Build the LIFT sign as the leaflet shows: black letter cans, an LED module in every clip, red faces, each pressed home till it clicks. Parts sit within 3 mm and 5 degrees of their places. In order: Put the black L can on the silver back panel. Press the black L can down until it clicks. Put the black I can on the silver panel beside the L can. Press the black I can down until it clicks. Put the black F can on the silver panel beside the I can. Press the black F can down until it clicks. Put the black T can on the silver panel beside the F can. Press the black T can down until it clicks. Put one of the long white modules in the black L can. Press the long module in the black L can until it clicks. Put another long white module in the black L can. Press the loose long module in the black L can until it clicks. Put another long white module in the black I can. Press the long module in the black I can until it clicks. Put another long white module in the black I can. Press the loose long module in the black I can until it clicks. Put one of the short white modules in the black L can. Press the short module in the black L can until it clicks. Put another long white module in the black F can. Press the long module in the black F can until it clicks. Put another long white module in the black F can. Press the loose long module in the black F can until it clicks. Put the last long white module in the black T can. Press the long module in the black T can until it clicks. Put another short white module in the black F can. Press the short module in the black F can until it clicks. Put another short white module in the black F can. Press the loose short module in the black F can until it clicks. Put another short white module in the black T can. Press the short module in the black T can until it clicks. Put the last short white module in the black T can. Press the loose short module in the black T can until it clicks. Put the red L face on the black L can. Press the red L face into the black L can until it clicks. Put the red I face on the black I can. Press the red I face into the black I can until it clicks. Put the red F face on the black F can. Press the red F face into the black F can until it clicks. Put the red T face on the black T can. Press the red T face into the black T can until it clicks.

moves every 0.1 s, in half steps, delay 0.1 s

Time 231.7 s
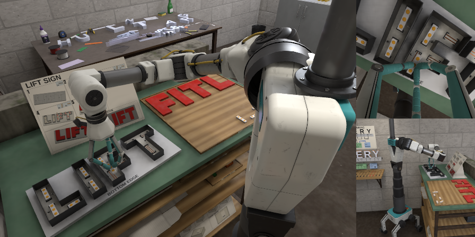C537 R435650389500600500575500566004t500489699i506506698m496505698e500588448

hold
R499506498501500497500
R499516498503500496500
R499524498505500496500
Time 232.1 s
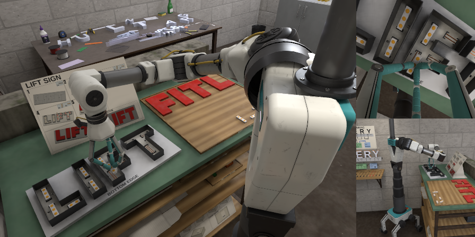C537 R435651389502600501575498566004t500489699i506506698m496505698e499588448

R499528498
R501524497503500496500
R501518497
R501512497502500499500
